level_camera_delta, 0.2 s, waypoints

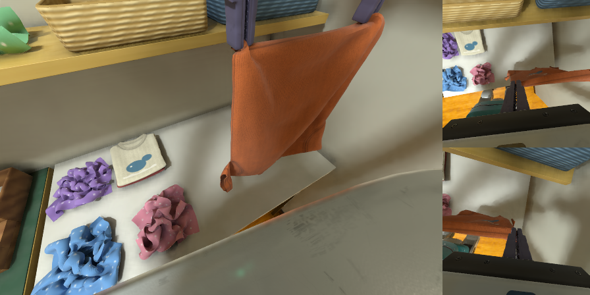R 247 55 336, 14 97 17, 86 -21 47, 4. L 23 55 217, 8 99 14, 87 -14 47, 3. Base. Head -20 52. Camera 1311, 0 79 61, 100 0 0

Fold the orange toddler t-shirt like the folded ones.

R500500500500500500497 L500500500500500500497
